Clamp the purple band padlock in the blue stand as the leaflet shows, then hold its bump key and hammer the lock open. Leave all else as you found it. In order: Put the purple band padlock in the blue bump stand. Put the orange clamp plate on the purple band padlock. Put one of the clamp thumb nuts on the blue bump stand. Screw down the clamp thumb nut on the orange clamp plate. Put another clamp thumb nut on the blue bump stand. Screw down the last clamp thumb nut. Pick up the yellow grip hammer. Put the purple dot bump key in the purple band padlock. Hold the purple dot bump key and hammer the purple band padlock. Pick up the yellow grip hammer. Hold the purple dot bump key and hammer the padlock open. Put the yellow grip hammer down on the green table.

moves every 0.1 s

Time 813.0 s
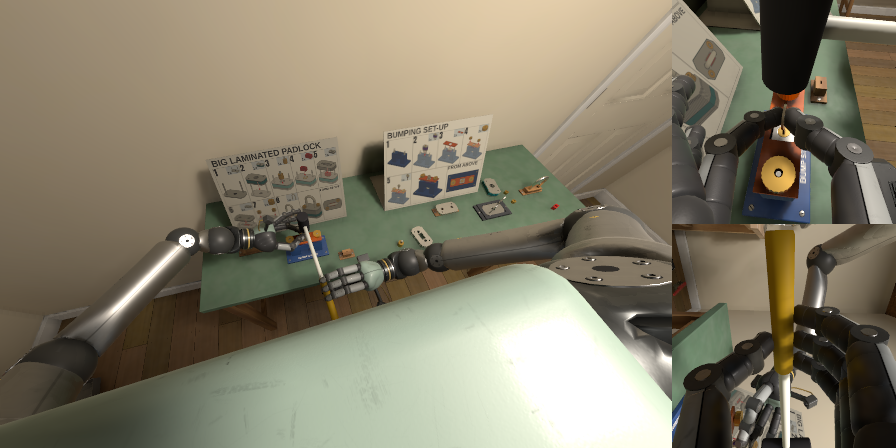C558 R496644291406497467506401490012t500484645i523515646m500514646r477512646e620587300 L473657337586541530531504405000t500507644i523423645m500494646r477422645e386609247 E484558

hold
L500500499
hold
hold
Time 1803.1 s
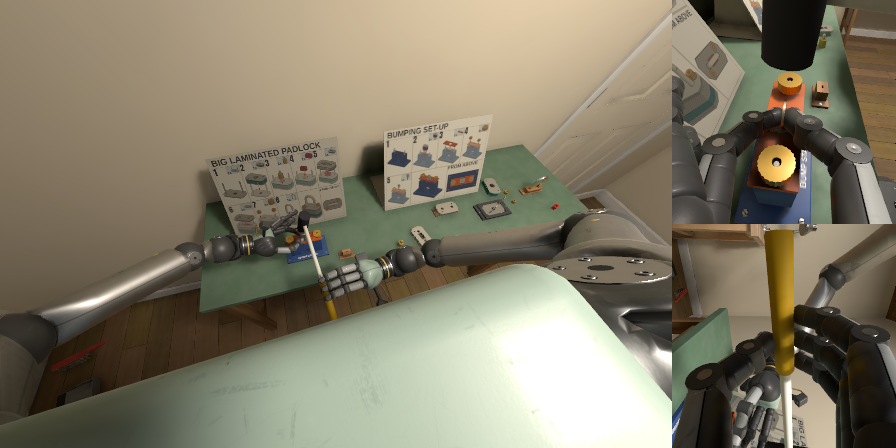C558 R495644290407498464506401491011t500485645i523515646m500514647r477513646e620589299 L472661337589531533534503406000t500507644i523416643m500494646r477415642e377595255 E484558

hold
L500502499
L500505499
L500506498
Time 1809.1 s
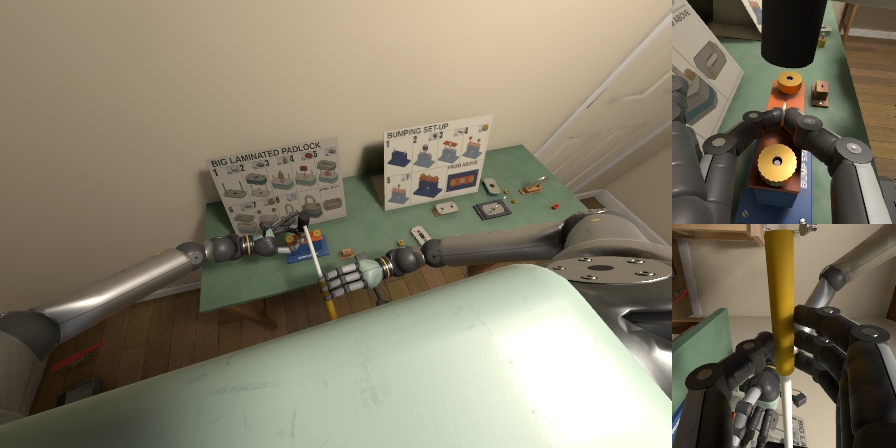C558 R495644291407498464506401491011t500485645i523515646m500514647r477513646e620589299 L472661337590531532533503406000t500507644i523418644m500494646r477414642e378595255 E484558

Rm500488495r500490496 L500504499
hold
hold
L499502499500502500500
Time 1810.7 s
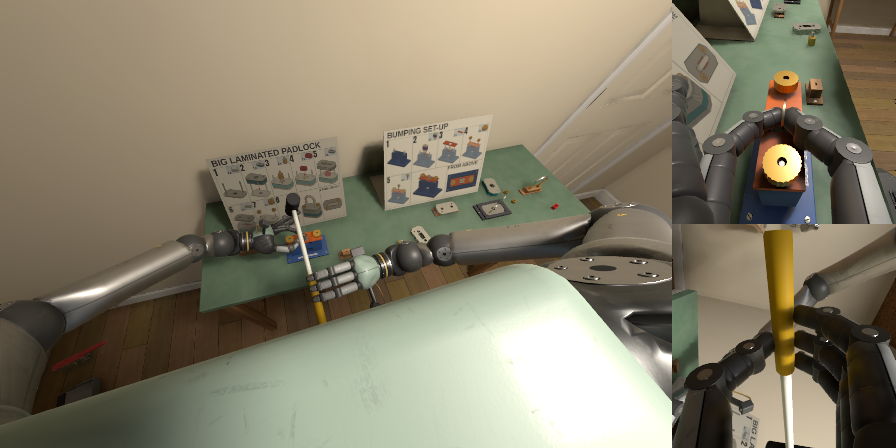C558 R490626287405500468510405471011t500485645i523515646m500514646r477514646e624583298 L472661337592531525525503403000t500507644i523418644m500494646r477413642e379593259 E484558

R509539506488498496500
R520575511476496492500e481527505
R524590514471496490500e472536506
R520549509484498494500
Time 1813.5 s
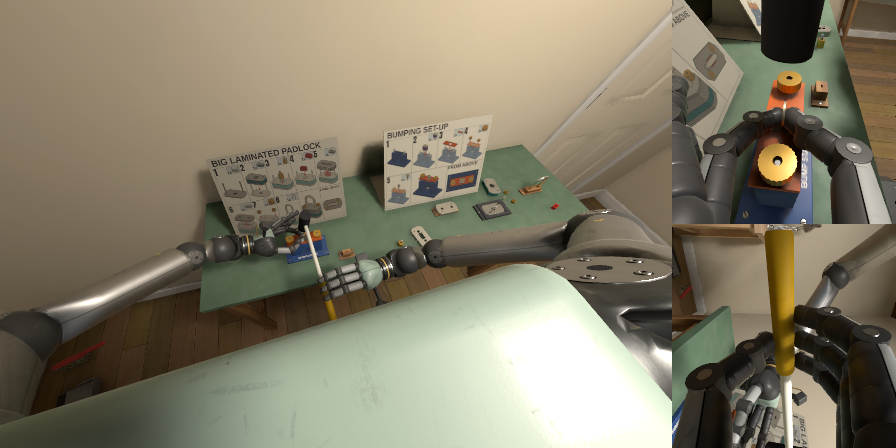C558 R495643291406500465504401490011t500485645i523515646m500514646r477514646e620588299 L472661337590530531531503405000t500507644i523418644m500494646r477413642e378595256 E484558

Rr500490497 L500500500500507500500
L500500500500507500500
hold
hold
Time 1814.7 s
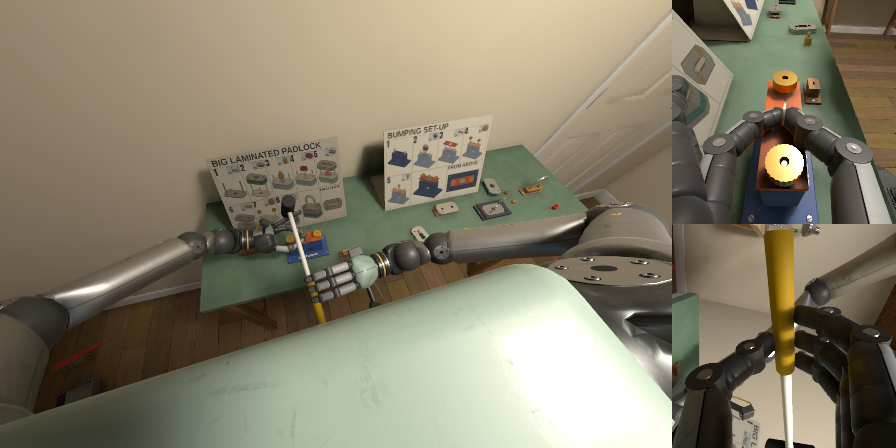C558 R489628287406501466509404473011t500485645i523515645m500514646r477514646e623583299 L472661337593530522523503403000t500507644i523418644m500494646r477413642e380593261 E484558

R522574512477497493500e482526504
R527591515471496490500
R524548509484497494500
R518472500509501503500t500522489i500491497r500485494
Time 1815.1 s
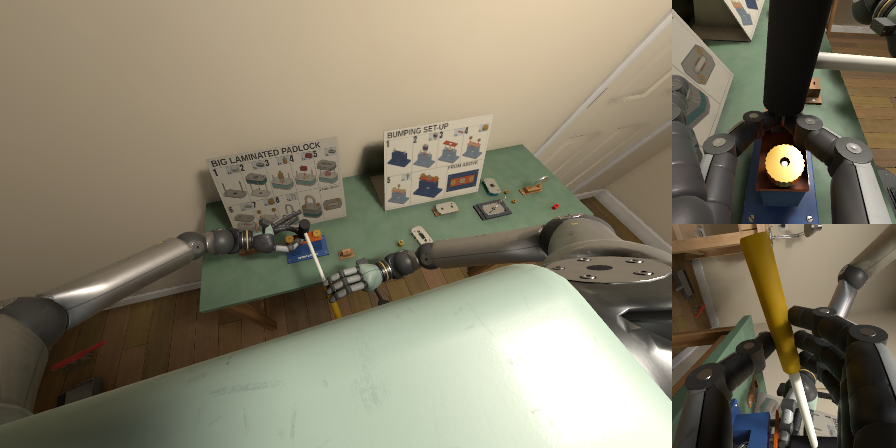C558 R499656292408498461500400504012t500485645i523512644m500515647r477518648e616593300 L472661337592531523523503403000t500507644i523418644m500494646r477413642e379593260 E484558

R516421494525504508500i500494498m500487495r500481492
R504434493521504506500i500489496r500488495
R483498496501500500500i500486495r500490496
R473534500489498497500
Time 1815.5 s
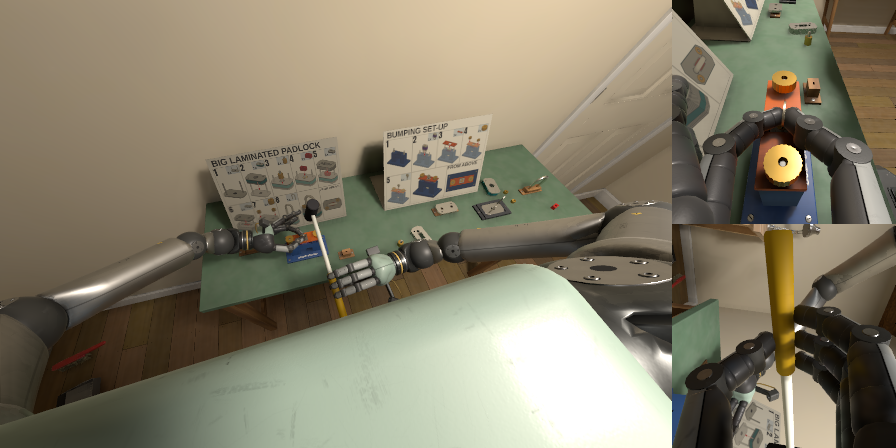C558 R500637291407501464506402482011t500485645i523515646m500515646r477514646e624582298 L472661338592531523523503403000t500507644i523418644m500494646r477413642e379593262 E484558

R481525501491499498500
hold
R501500498501500500500
hold
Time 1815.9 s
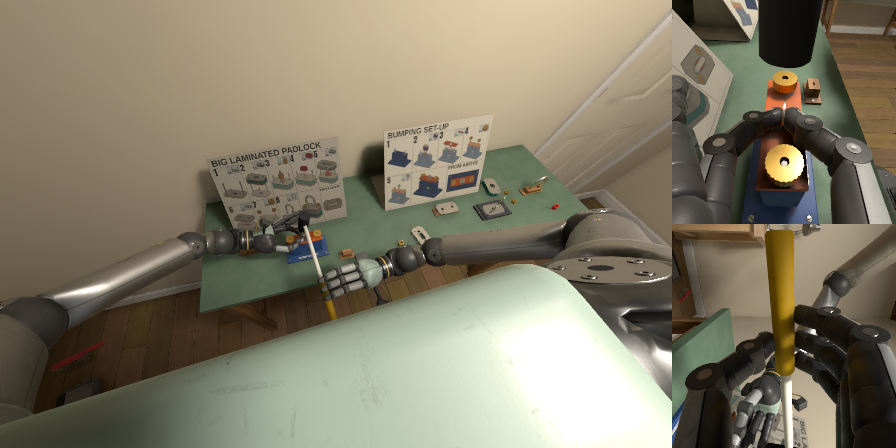C558 R495643290407500463504401491011t500485645i523515646m500515646r477514646e620588299 L472661337593531523523503403000t500507644i523418644m500494646r477413642e380593261 E484558

hold
L500501500500508500500
L500500501500514500500
R500499499 L500500501500510500500
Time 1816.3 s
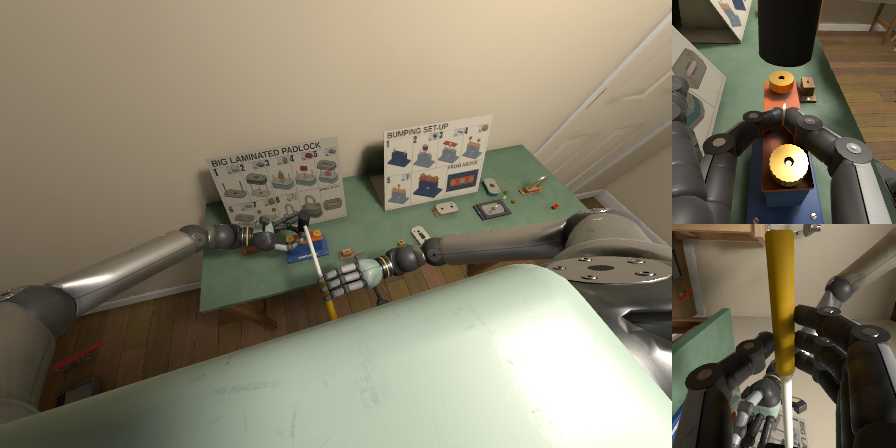C558 R495644291407500463504401490011t500485645i523515646m500515646r477514646e620588299 L472661338594530513513503401000t500507644i523418644m500494646r477413642e382591266 E484558

L500500500
hold
hold
L501501497500487501500
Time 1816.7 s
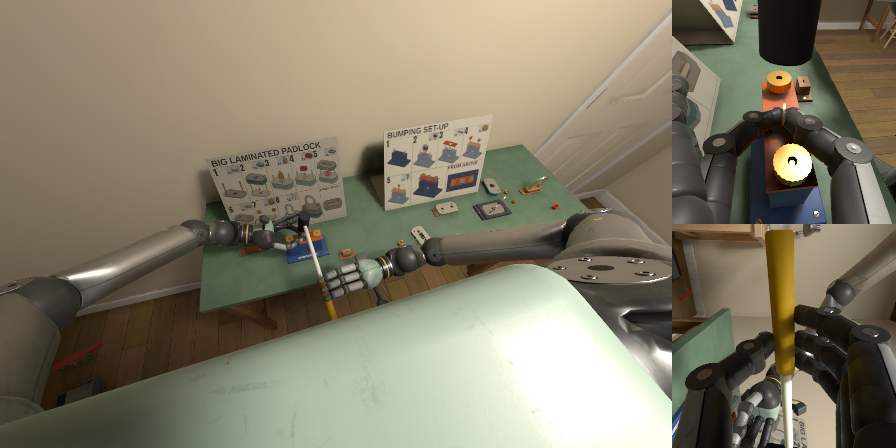C558 R495643290407500463504401490011t500485645i523515646m500515646r477514646e620588299 L472661338595530510510503401000t500507644i523418644m500494646r477413642e383591268 E484558

L501501495500476500500
L500502495500481500500e489512467
L500504497500492500500e498504490
hold
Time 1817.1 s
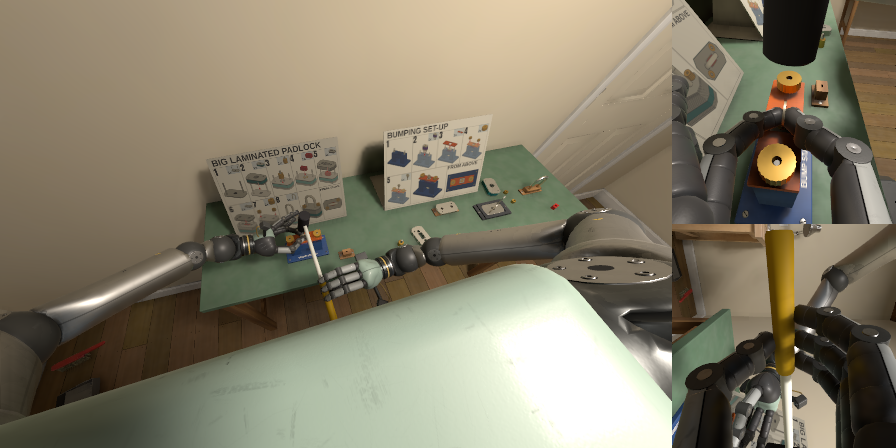C558 R495643291407500463504401490011t500485645i523515646m500515646r477514646e620588300 L472661338590530533533504406000t500507644i523418644m500494646r477413642e378595256 E484558

hold
L500502499499501500500
L499500499499503501500
L499500499500504501500
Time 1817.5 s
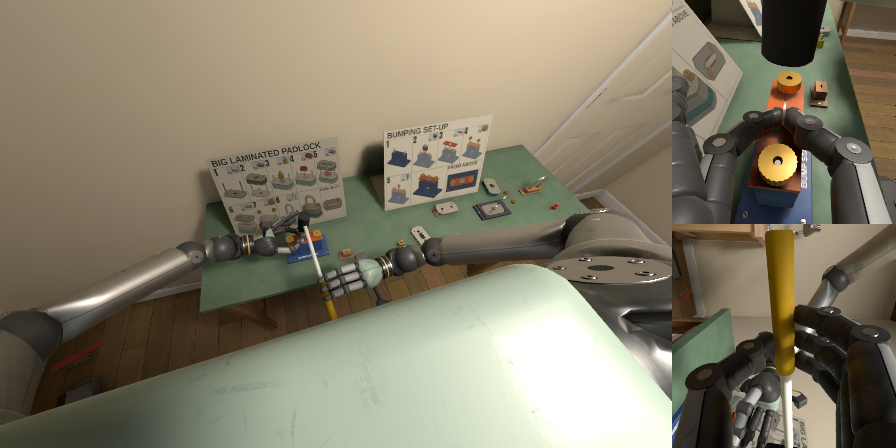C558 R495644291407500463504401490011t500485645i523515646m500515646r477514646e620588299 L472661337590531531531503405000t500507644i523418644m500494646r477413642e378595256 E484558

L500500500500504500500
hold
hold
R504482496507500502500
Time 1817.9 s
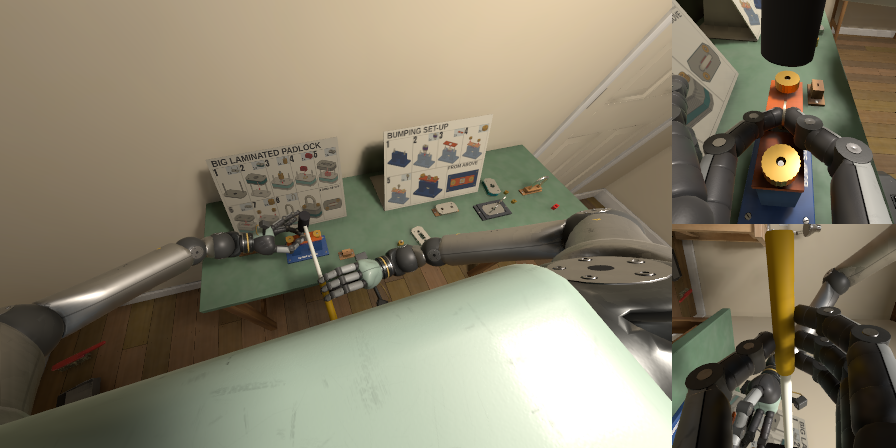C558 R495644290407500463504401490011t500485645i523515646m500515646r477514646e620588299 L472661337591530527528503404000t500507644i523418644m500494646r477413642e379594258 E484558

R505464492512501504500
R489459490513501505500
R472466490512501504500e496499508
R477480494507501503500e493503509 L499500499
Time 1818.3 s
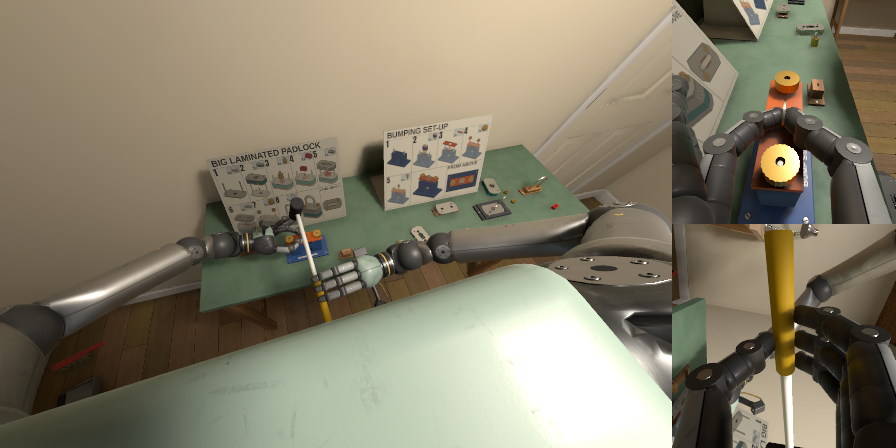C558 R491629287406501465509404473011t500485645i523515646m500515646r477514646e623583300 L472661338591531527528503404000t500507644i523418644m500494646r477413642e378594258 E484558

R493498499501500501500
R512538506488498496500
R523574512477497492500
R528591515471496490500 L500500499
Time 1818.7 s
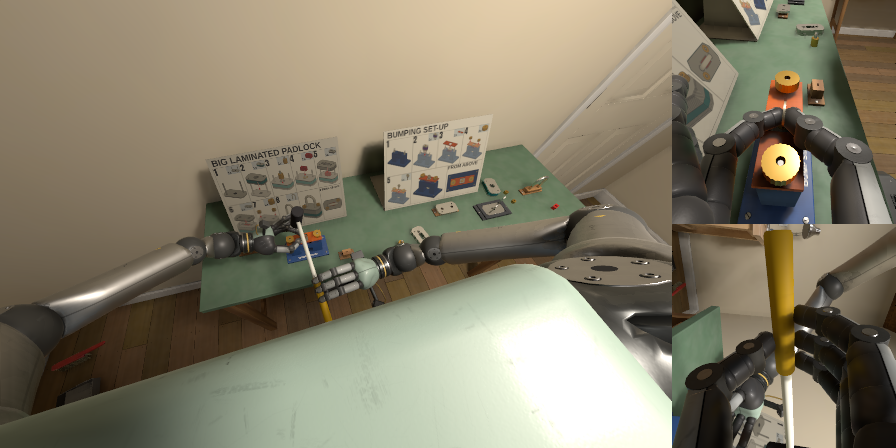C558 R494643290407500462505401489011t500485645i523515646m500514646r477514646e619589300 L472661337591531527528503404000t500507644i523418644m500494646r477413642e378594258 E484558

R525548510
R521475501508501502500i500490496r500486495
R517421494526504508500i500494497r500481492
R505433492521503507500i500489496r500487495
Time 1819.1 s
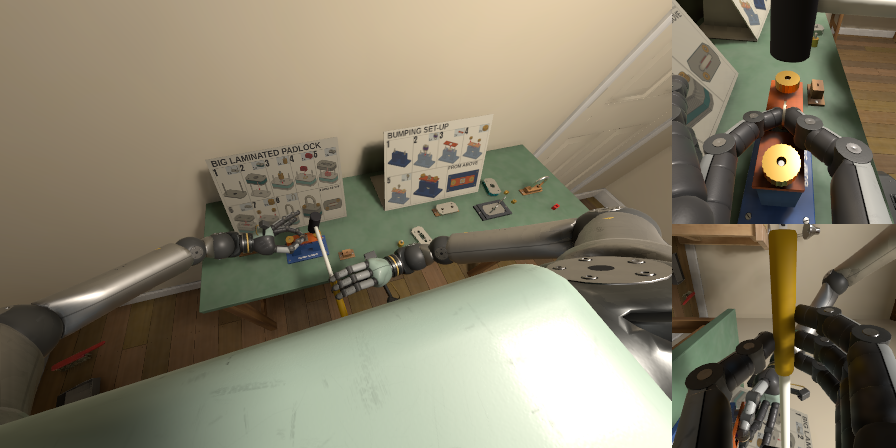C558 R503640291407500463506401486011t500485645i523516646m500515646r477513646e625582297 L472661337591530527528503404000t500507644i523418644m500494646r477413642e379594257 E484558

R482496495501500500500i500486495r500490496e491507508
R470534500489498496500
R479526500
R494507499498500500500
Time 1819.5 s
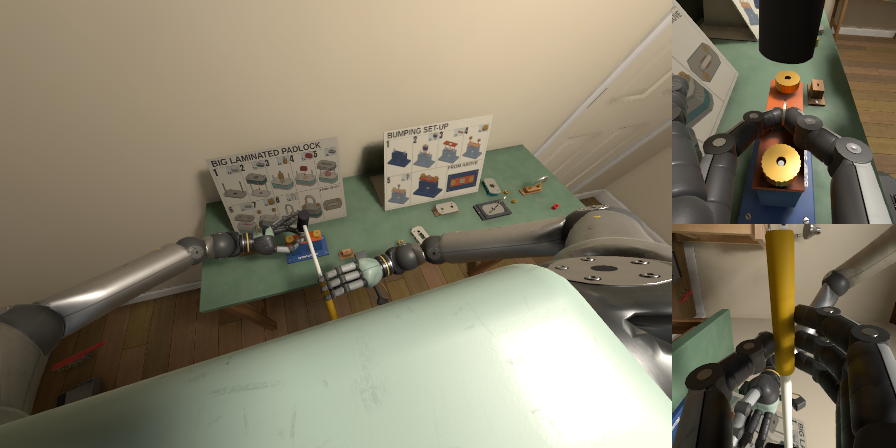C558 R495644290408500462504401490011t500485645i523515646m500515646r477514646e620588300 L472661337591530527528503404000t500507644i523418644m500494646r477413642e379594257 E484558

hold
hold
R501499499
hold
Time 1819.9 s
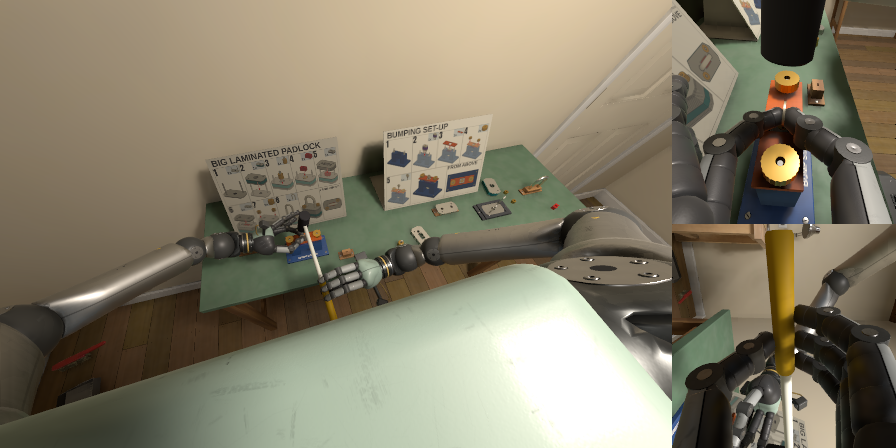C558 R495644291407499462505401491011t500485645i523515646m500515646r477514646e619588300 L472661337591531527528503404000t500507644i523418644m500494646r477413642e378594258 E484558

R500499499
hold
hold
L500501500500511500500
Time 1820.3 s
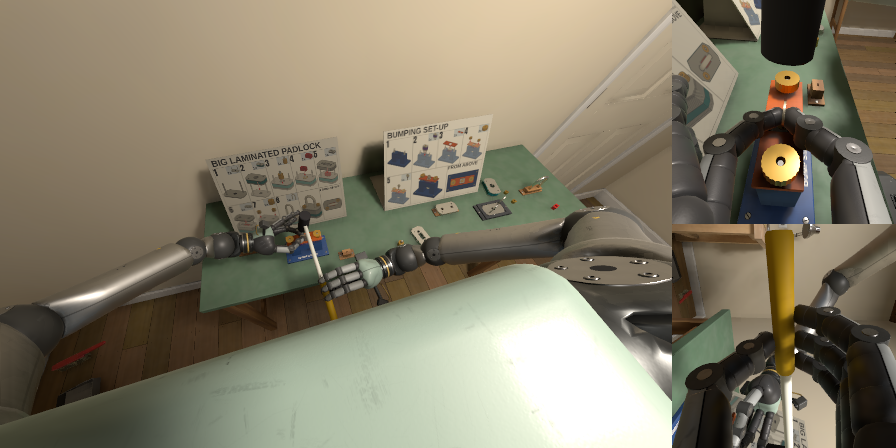C558 R496644291407499462505401490011t500485645i523515646m500515646r477514646e620588300 L472661337592530526526503404000t500507644i523418644m500494646r477413642e378594258 E484558

L500501502500519500500
L500500502500514501500
L500500500500505501500
hold
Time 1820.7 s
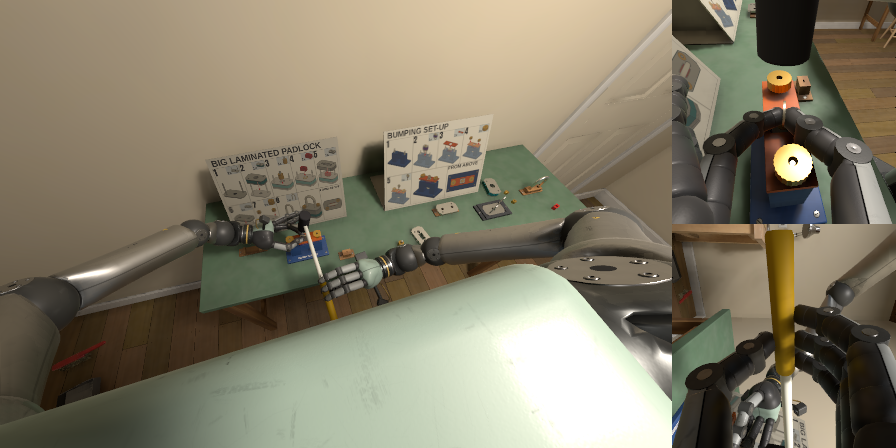C558 R496644290407499462505401491011t500485645i523515646m500515646r477514646e619588300 L472661337595531510510503401000t500507644i523418644m500494646r477413642e383591267 E484558

hold
L501501497500487500500
L501501495500475500500
L500502495500481500500
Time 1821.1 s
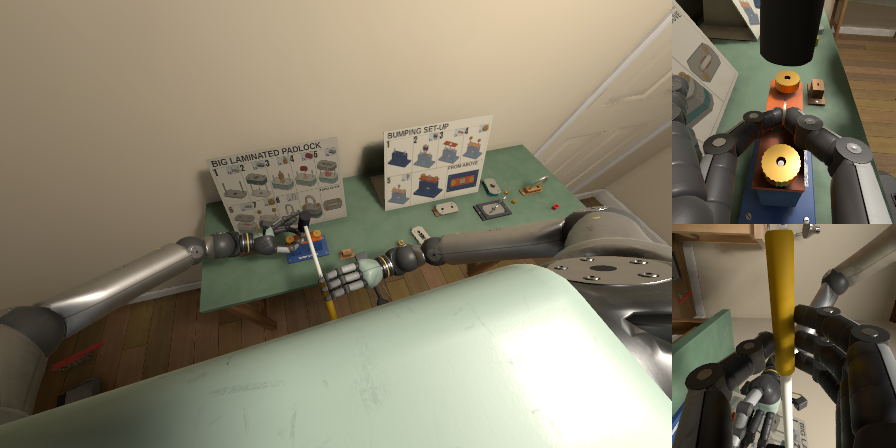C558 R496644290407499462504401490011t500485645i523515646m500515646r477514646e620588300 L472661337590531530531503405000t500507644i523418644m500494646r477413642e379595257 E484558

L500504497
L500504499
hold
L500502499499503501500
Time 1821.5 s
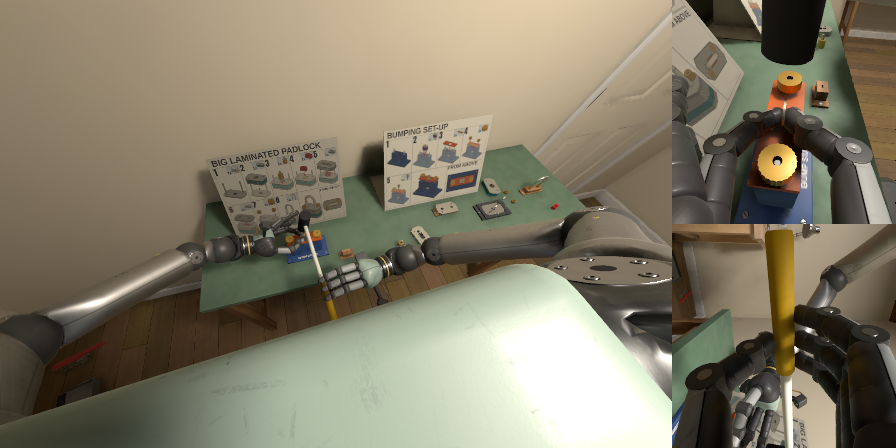C558 R496644291407499462505401491011t500485645i523515646m500515646r477514646e619588300 L472661337590530532533503406000t500507644i523418644m500494646r477413642e378596255 E484558

L500500500500507501500
L500500500500509500500
L500500500500509500500
L500500500500506500500
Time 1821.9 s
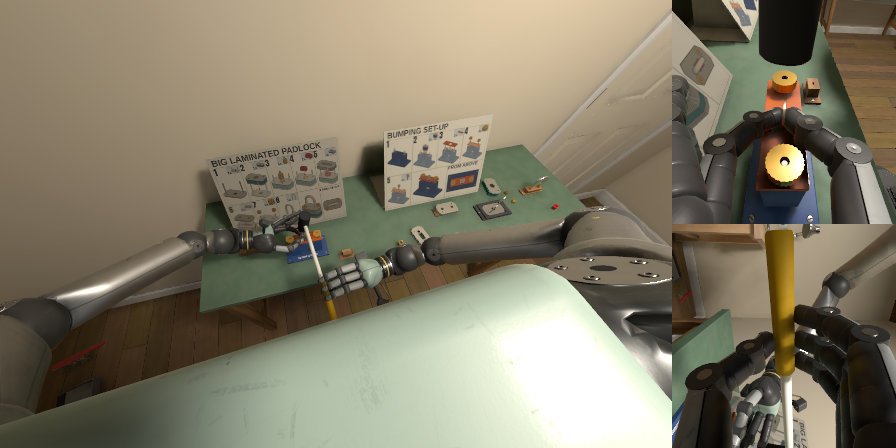C558 R496644291407499462505401491011t500485645i523515646m500515646r477514646e620588300 L472661337593530521521503402000t500507644i523418644m500494646r477413642e380594260 E484558

hold
hold
hold
R504482496507500502500
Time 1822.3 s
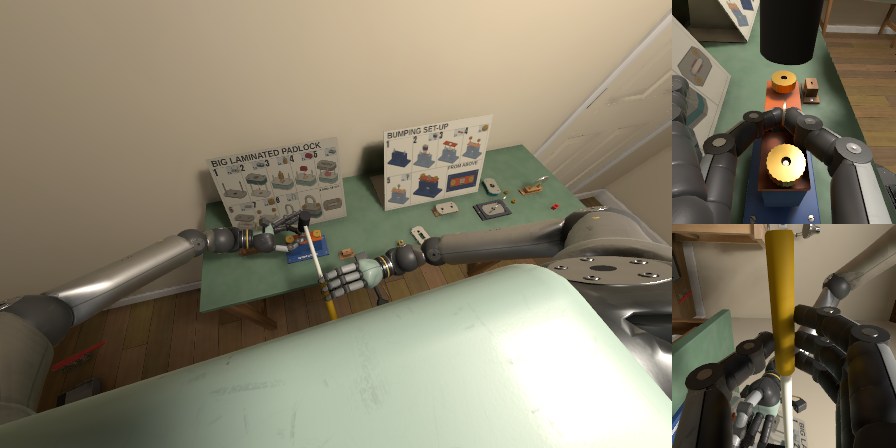C558 R496643290407500462505401489011t500485645i523515646m500514646r477514646e620588300 L472661337593530520520503402000t500507644i523418644m500494646r477413642e380594261 E484558

R504465493512501504500
R488462491513502505500
R472468490511501504500
R476480493
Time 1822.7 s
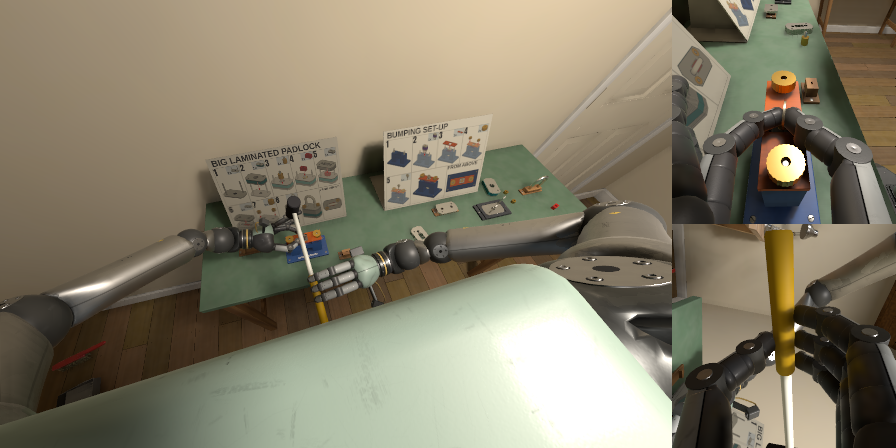C558 R489628287407500464510404473011t500485645i523515646m500515646r477514646e622583300 L472661338593530520520503402000t500507644i523418644m500494646r477413642e380594262 E484558

R493500499500500500500
R511538507488499496500
R525574512477497492500e482525503
R530589515472496491500t500521490r500487495e474534504 L500500499
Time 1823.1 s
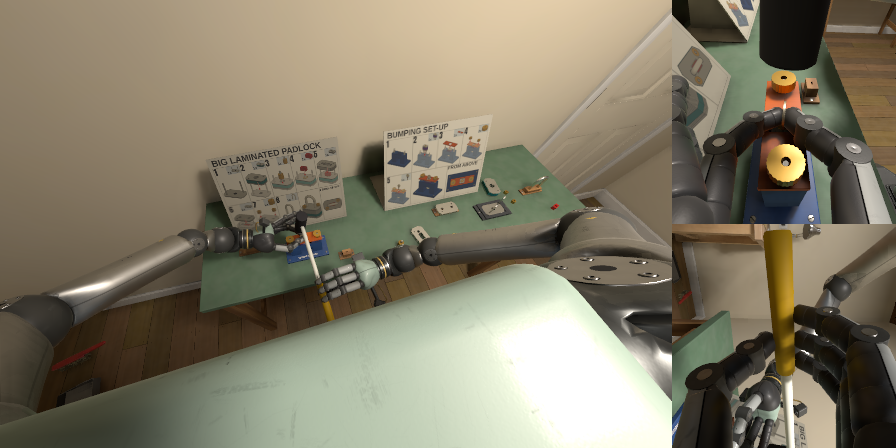C558 R495649291408499461503400496011t500485645i523515646m500515646r477514646e618589301 L472661338593530520520503402000t500507644i523418644m500494646r477413642e380594262 E484558

R527544510486498495500
R520465500511501503500i500490496r500484494
R518418494526504508500i500493497m500488496r500482493
R504439492519503506500t500522490i500487495r500488495
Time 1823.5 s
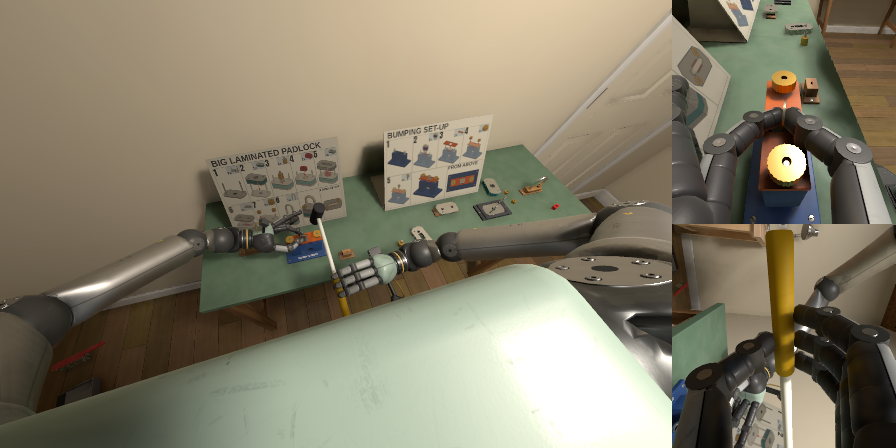C558 R504635291407500463507402481012t500485645i523515646m500514646r477514646e625580297 L472661337593530520520503402000t500507644i523418644m500494646r477413642e380594261 E484558

R479505494498499500500
R469535499489498497500
R481523500493499498500
hold
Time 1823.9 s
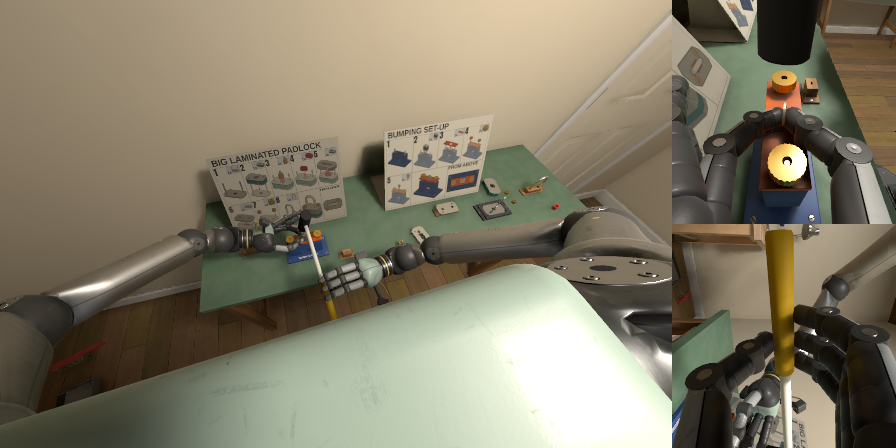C558 R496644290408499462505401490012t500485645i523515646m500514646r477513646e620588300 L473661337593530520520503402000t500507644i523418644m500494646r477413642e381594261 E484558

R501499497 L500500498500500501500
R501499498
hold
L500500500500503500500
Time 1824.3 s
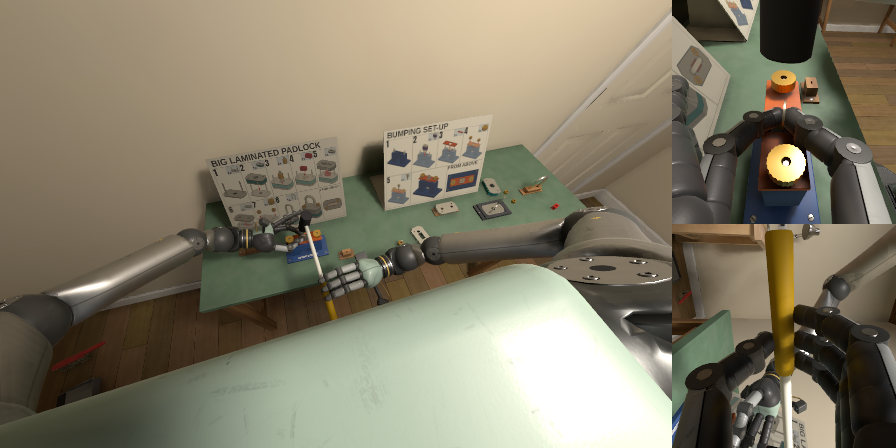C558 R496644291408499462505401490012t500485645i523515646m500514646r477513646e619588300 L472661337593531519519503402000t500507644i523418644m500494646r477413642e380593262 E484558

L500500500500508500500
L500500500500509500500
L500500500500506500500
hold
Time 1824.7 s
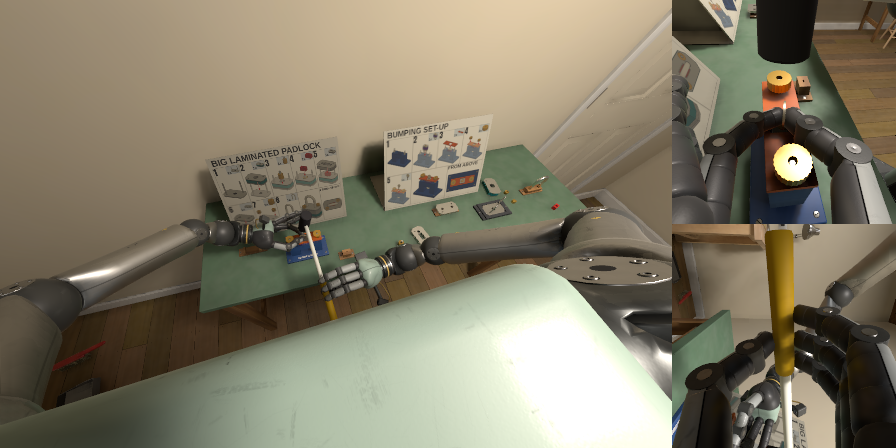C558 R496644290408499462505401490012t500485645i523515646m500514646r477513646e619588300 L472661337595530510510503400000t500507644i523418644m500494646r477413642e383592267 E484558

L500500499
hold
L500500499500501500500
L500500500500504500500
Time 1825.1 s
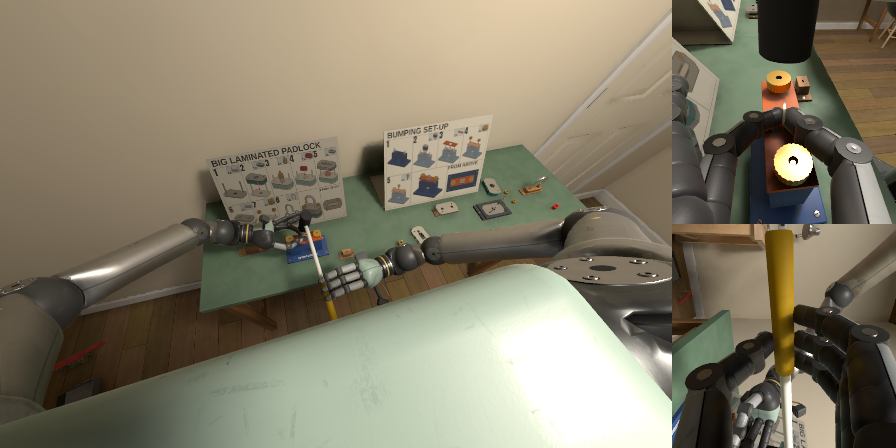C558 R496644291408499462505401490012t500485645i523515646m500514646r477513646e620588300 L472661338595530509508503400000t500507644i523418644m500494646r477413642e383592268 E484558

L500500500500505501500
hold
hold
hold
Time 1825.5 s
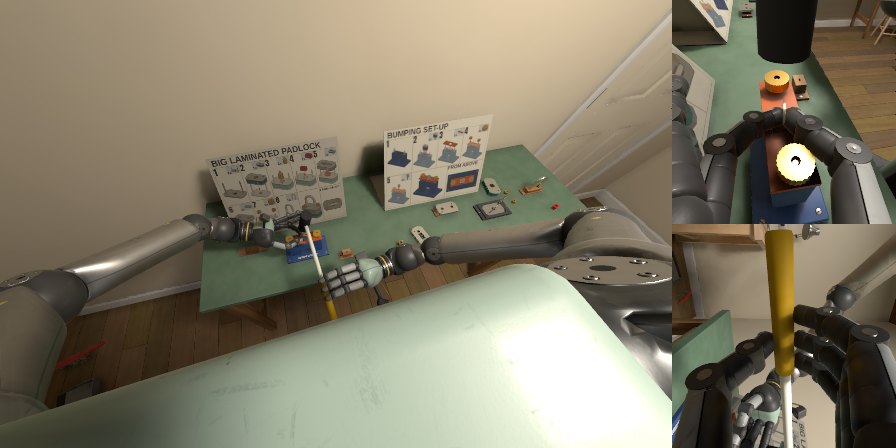C558 R496644291408499462505401490012t500485645i523515646m500514646r477513646e619588300 L472661338595531506505503400000t500507644i523418644m500494646r477413642e385590271 E484558

L500500500500503500500
L500500500500506500500
hold
L500500500500502500500
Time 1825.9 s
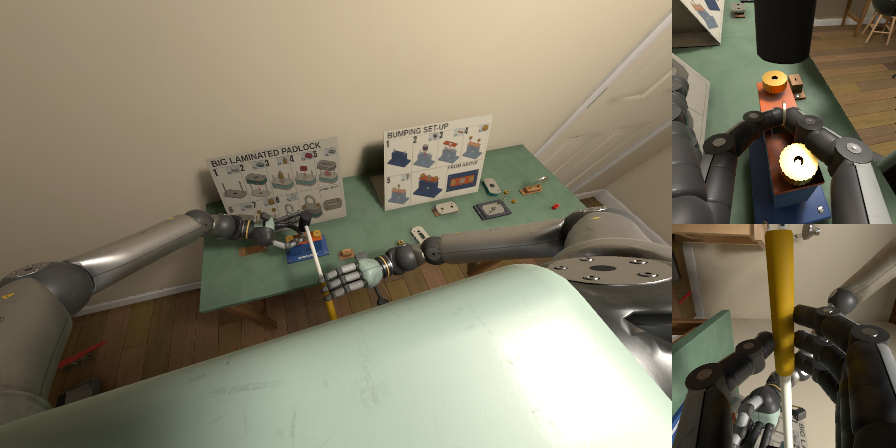C558 R496644290408499462505401490012t500485645i523515646m500514646r477513646e619588300 L472661338595531501500503400000t500507644i523418644m500494646r477413642e386589273 E484558

Lm500531480
hold
L500500499501499500500
L501501497501489500500e487507479
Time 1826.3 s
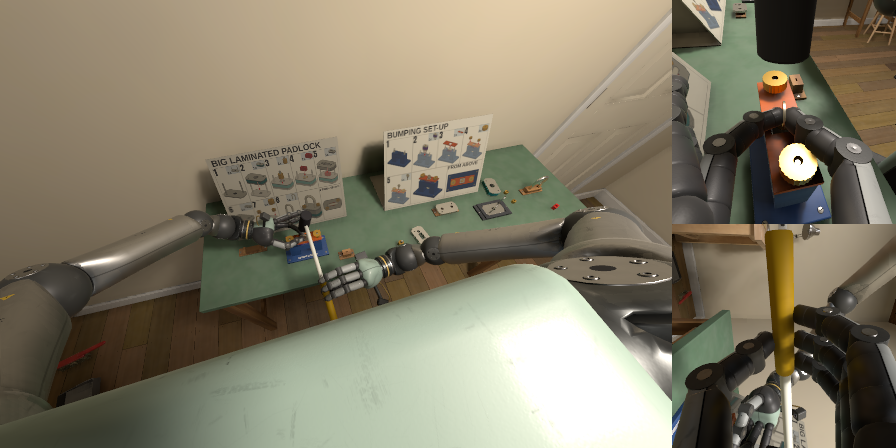C558 R496644290408499462505401490012t500485645i523515646m500514646r477513646e619588300 L472661338595531504503503400000t500508644i523418644m500495645r477413642e386590273 E484558

L500501496500481500500
L500500496500485500500
L500500498500494500500
L500500499
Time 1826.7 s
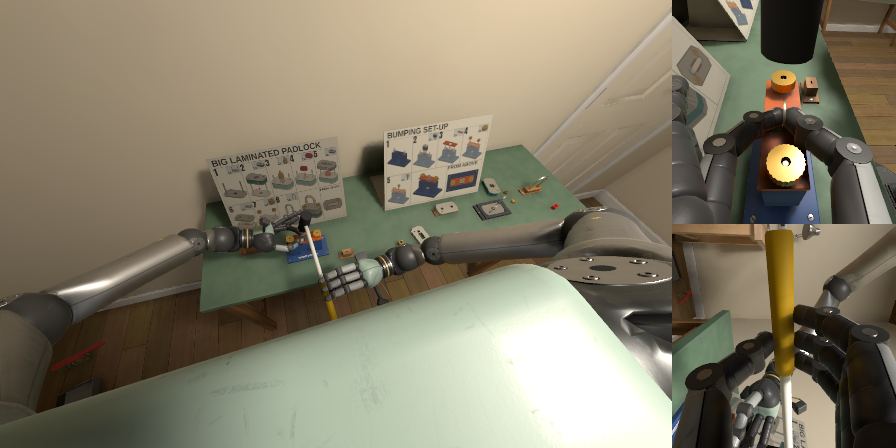C558 R496644291408499462505401490012t500485645i523515646m500514646r477513646e620588300 L472661338593531520520503402000t500508644i523418644m500494645r477413642e380593262 E484558

hold
hold
L500500497500492500500
L501500496500486500500
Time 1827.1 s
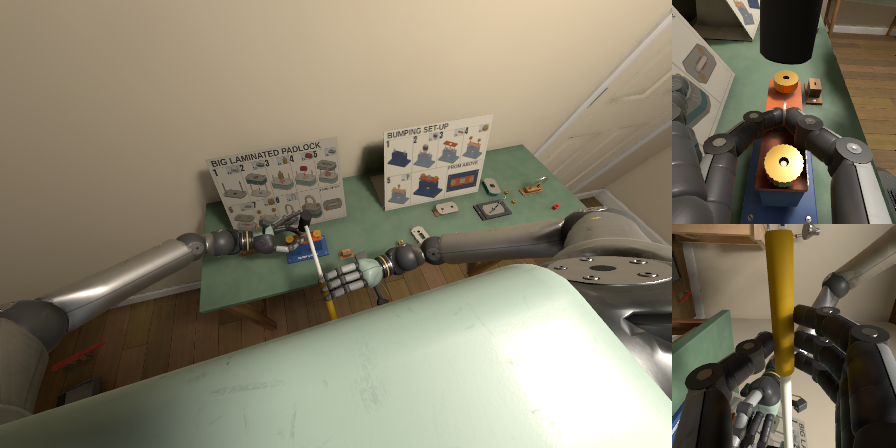C558 R496644290408499462505401490012t500485645i523515646m500514646r477513646e619588300 L472661337591531527527503404000t500507644i523418644m500494646r477413642e379594259 E484558

L500500496500489500500
hold
hold
hold
